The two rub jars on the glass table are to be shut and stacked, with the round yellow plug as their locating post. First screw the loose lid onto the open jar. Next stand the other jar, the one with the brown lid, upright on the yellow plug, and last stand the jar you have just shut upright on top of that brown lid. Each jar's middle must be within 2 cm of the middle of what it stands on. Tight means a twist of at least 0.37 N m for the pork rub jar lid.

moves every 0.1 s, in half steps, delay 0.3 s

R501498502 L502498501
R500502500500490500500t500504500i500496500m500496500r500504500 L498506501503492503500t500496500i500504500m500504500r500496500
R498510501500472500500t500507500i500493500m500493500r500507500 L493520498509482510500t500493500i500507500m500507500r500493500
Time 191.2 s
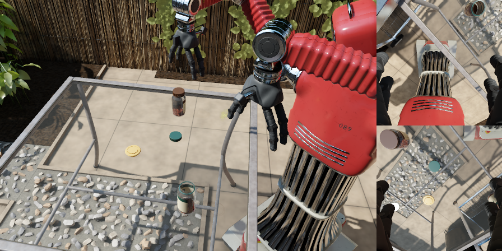C541 R503649507500600500562499421126t518426647i518574647m482574647r482426647e559597568 L550629399500600500438500578126t518574647i518426647m482426647r482574647e623586368

R496520499501452502500t500510500i500491500m500491500r500510500 L488540495517468514500t500490500i500510500m500510500r500490500
R493528498501432502500t500510500i500490500m500490500r500510500 L484556494524454518500t500490500i500510500m500510500r500490500
R491534498500420500500t500508500i500490500m500490500r500510500 L479568494531448520500t500494502i500511503m500511503r500489503
R490536501500418500500t500506500i500489500m500489500r500510500 L479568492535446519500t500505500i500499500m500499500r500501500e535530442
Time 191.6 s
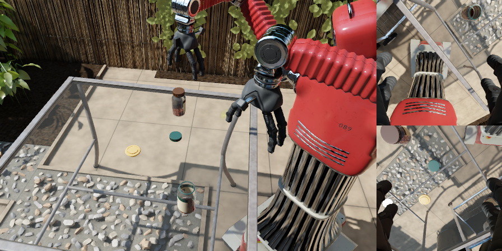C541 R502652507500600500576500435117t518434647i518566647m482566647r482434647e556600569 L548634399494600506428491569117t518567647i518434647m482434647r482567647e626587363

R492534500502420499500t500505500i500489500m500489500r500511500 L479568494538448516500t500503499i500500499m500500499r500500499e533530448
R492534500502418499500t500506500i500489500m500489500r500511500 L480568496539448513500t500499498
R491534498500420500500t500507500i500491500m500491500r500509500 L479568494541452511500t500495499i500499499m500499499r500501499
R491536498500418500500t500508500i500496500m500496500r500504500 L479570492545452510500t500485501i500518501m500518501r500482501
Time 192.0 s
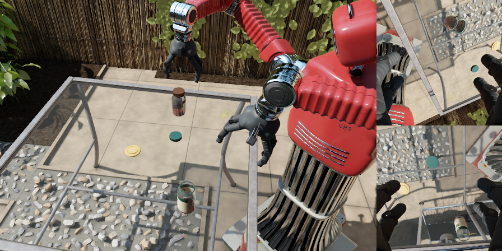C541 R500660507500600500600500491094t518443647i518553647m482553647r482447647e550612572 L542649398475594524410468530110t518565647i518439648m482439648r482561648e633594351

R491536498500418500500t500508500i500497500m500497500r500503500 L479570492548454507500t500498500i500501500m500501500r500499500
R491534498500420500500t500499500i500494500m500494500r500506500 L479568494549458504500t500502500i500497499m500497499
R490534501500418500500t500509499i500479497m500479497r500521497 L479570494551460502500r500508499
R490534501501418502500t500500499i500500499m500500499r500500499 L479572494554460500500
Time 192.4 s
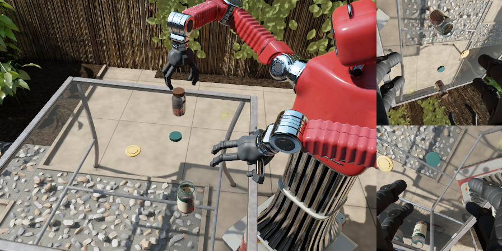C541 R498668507500600500590500544078t518451647i518546647m482546647r482454647e546620573 L537663397459583539409460490092t518555647i518447648m482447648r482553648e636601343

R492534500501420502500t500503500i500506500m500506500r500494500 L477576494554464499500
R492536500500418500500t500499500 L478584496556468498500r500501500
R491542498500418500500 L477590499551474497500
R491548498500418500500 L477594499543480498500
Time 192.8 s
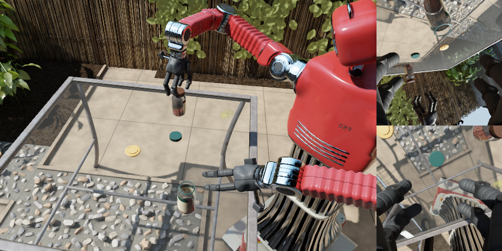C541 R496677507500600500541500591068t518455646i518539646m482539646r482461646e542631573 L531681396443561555420475445104t518560647i518440646m482440646r482559647e637622332

R492562500500418500500 L482590503529486498500
R492578500500420500500 L488586508516492499500
R496592501501430502500 L490570509
R498598501501448502500 L494546508502498499500
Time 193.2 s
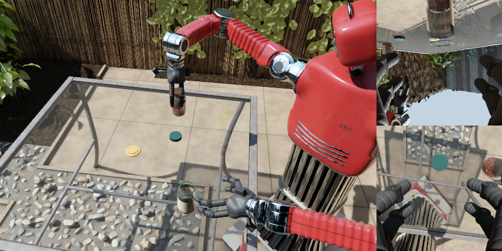C541 R494688506500600500480500598072t518456646i518544647m482544647r482456647e541635573 L526701396435544562430497428104t518560647i518440646m482440646r482560647e636650329

R501582502500466500500 L497522505
R501554502500480500500
R502526499498490501500
R502508499
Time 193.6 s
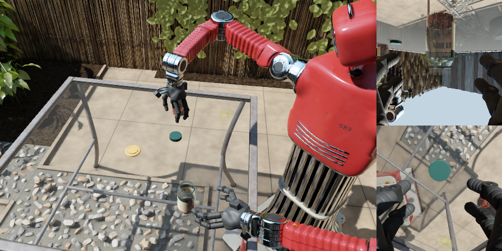C541 R493709506500600500443500582072t518456646i518544647m482544647r482456647e540638572 L524712398434542562431500427104t518560647i518440646m482440646r482560647e635661330

hold
hold
hold
hold
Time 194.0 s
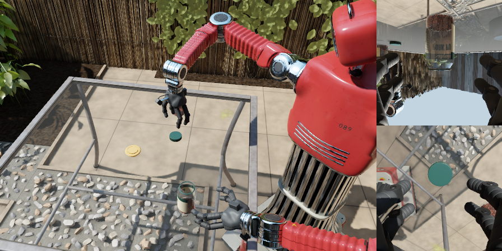C541 R493713506500600500439500579072t518456646i518544647m482544647r482456647e539639572 L524712398434542562431500427104t518560647i518440646m482440646r482560647e635661330

hold
R502494501 L502494501
hold
hold
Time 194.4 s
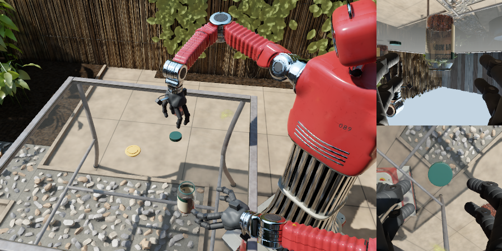C541 R493713506500600500439500579072t518456646i518544647m482544647r482456647e539639572 L524712398434542562431500427104t518560647i518440646m482440646r482560647e635661330

hold
R500512500t500502500i500498500m500498500r500502500
R500530500502500501500t500505500i500495500m500495500r500505500
R501550502t500505500
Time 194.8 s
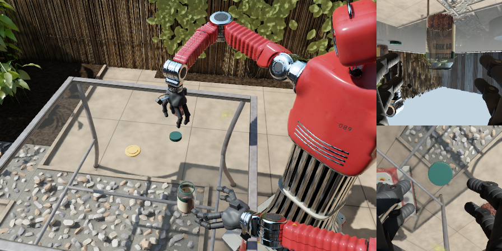C541 R493712506500600500439500579072t518456646i518544647m482544647r482456647e540638572 L525712398434542562431500427104t518560647i518440646m482440646r482560647e635660330

R499564502t500504500i500494500m500494500r500506500
R498566501t500512499i500483498m500483498r500517498
R498562501t500502500i500497500m500497500r500503500
R501544502t500498500i500504500m500504500r500496500
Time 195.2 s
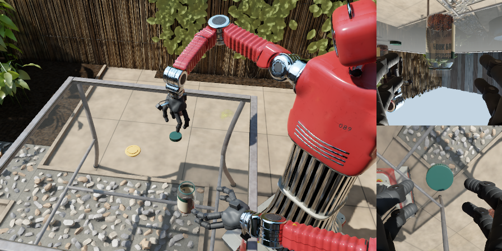C541 R493721506500600501439499579063t518461646i518540647m482540647r482460647e538641572 L525712398434543562431500427104t518560647i518440646m482440646r482560647e635660330

R501524502i500508501m500508501r500492501
R501510502t500497500
hold
hold
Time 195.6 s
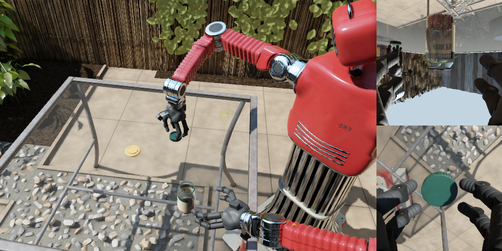C541 R492733506500600501439499579058t518463646i518537646m482537646r482463646e537649570 L525712398434543562431500427104t518560647i518440646m482440646r482560647e635660330

hold
R502500499
R500504500
R501508502
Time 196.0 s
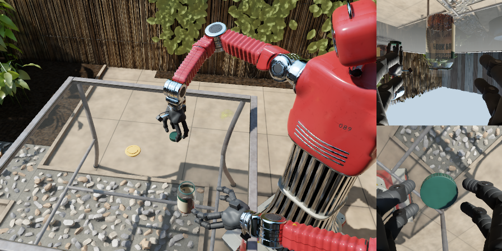C541 R492734506500600501439499579060t518462646i518538647m482538647r482462647e537649570 L525712398434542562431500427104t518560647i518440646m482440646r482560647e635660330

R501508502
R502508499
R502508499
R500508500
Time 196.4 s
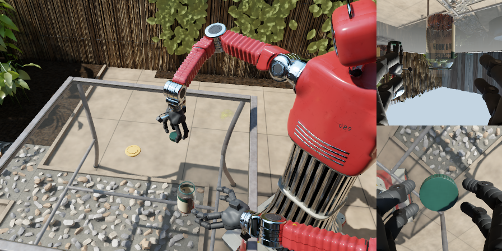C541 R492736506500600501439499579060t518462646i518538647m482538647r482462647e537650570 L525712398434542562431500427104t518560647i518440646m482440646r482560647e635660330

R501510502
R501498502
R501496502
hold
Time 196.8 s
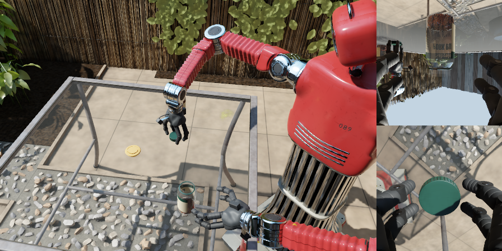C541 R492738506500600501439499579060t518462646i518538647m482538647r482462646e536652570 L525712398434542562431500427104t518560647i518440646m482440646r482560647e635660330

hold
hold
hold
Rt500501500i500499500m500499500r500501500
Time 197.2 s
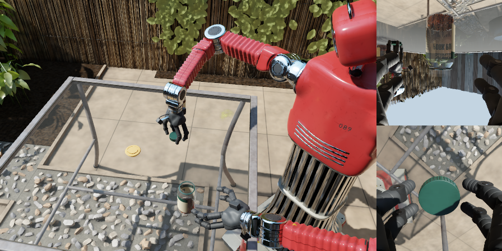C541 R492737506500600501439499579060t518462646i518538647m482538647r482462647e536651570 L525712398434542562431500427104t518560647i518440646m482440646r482560647e635660330

Rt500504500i500496500m500496500r500504500
Rt500505500i500495500m500495500r500505500
Rt500505500i500495500m500495500r500505500
Rt500505500i500495500m500495500r500505500
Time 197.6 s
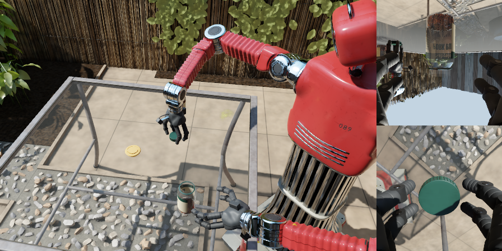C541 R492737506500600501439499579058t518463646i518537647m482537647r482462647e536651570 L525712398434542562431500427104t518560647i518440646m482440646r482560647e635660330

Rt500505500i500495500m500495500r500505500
Rt500505500i500495500m500495500r500505500
Rt500505500i500495500m500495500r500505500
Rt500499500i500494500m500499500r500505500
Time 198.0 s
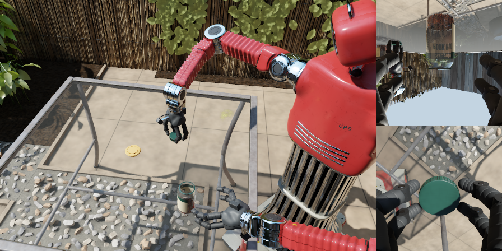C541 R492737506500600501439499579046t518469646i518531647m482531647r482468647e536651570 L525712398434542562431500427104t518560647i518440646m482440646r482560647e635660330

Rt500502499i500497499m500496499r500503499
Rt500513496i500482494m500481494r500518494
Rt500524492i500469487m500467487r500532487
Rt500528489i500462482m500461482r500539482
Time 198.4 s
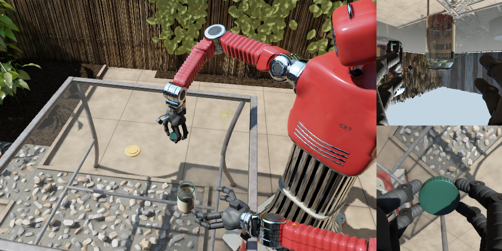C541 R492737506500600501439499579041t518471646i518528647m482530647r482471647e536651570 L525712398434542562431500427104t518560647i518440646m482440646r482560647e635660330

Ri500463483r500538483
Rm500462483
Rt499525490
hold
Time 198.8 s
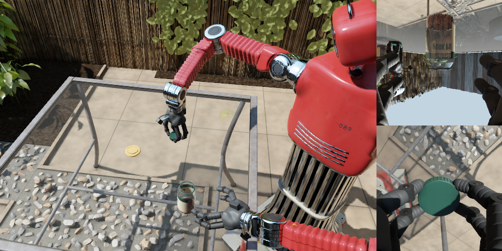C541 R492738506500600501439499579035t519475645i518525646m482527646r482473646e536651570 L525712398434542562431500427104t518560647i518440646m482440646r482560647e635660330

hold
R502482501498494499500
R502458501498484499500
R500430500500474500500
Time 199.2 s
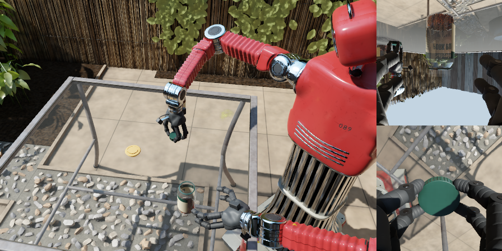C541 R492738506500600501439499579035t519475645i518525646m482527646r482473646e536651570 L525712398434542562431500427104t518560647i518440646m482440646r482560647e635660330

R500406500500466500500
R501394502500460500500
R502394501500460500500
R501396498499458498500
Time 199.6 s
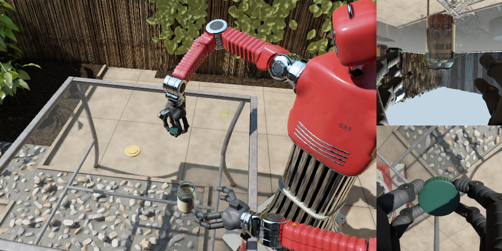C541 R492727506500600500428500569035t519475645i518525646m482527646r482473646e537646571 L524712398434542562431500427104t518560647i518440646m482440646r482560647e635660330

R501396489499456498500
R506410471500454500500
R510430451502452499500e454606464
R511450438502452499500e439630437
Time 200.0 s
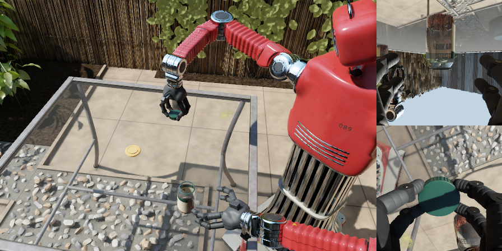C541 R492700505500600499408500539035t519475645i518525646m482527646r482473646e540637572 L525712398434542562431500427104t518560647i518440646m482440646r482560647e635660330

R511468424500454500500e435614415
R515482416500456500500e443574413
R517488409500456500500e448530417
R518492405500456500500e452500423
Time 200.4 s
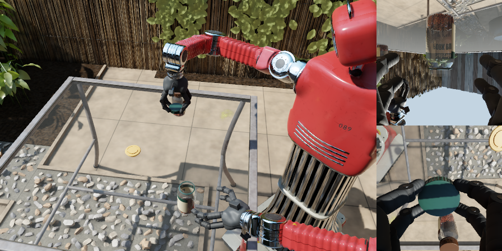C541 R494689492500600499400500504035t519475645i518525646m482527646r482473646e529659561 L524712398434543562431500427104t518560647i518440646m482440646r482560647e635660330

R518496399500454500500e454496418
R517494397500452500500e460498414
R520494398498452501500e464486415
R519494396498452501500e468472422
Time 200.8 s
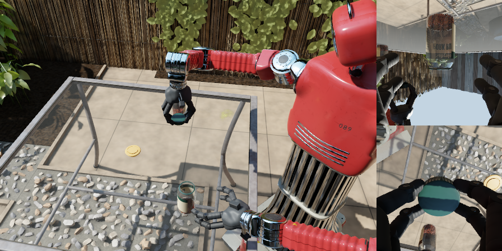C541 R498688471501600500405501470035t519475645i518525646m482527646r482473646e518663543 L524712398434543562431500427104t518560647i518440646m482440646r482560647e635660330

R519492396498450501500e472460421
R518492399498452501500e478458421
R520492398498452501500e484454419
R520494398498452501500e489448416
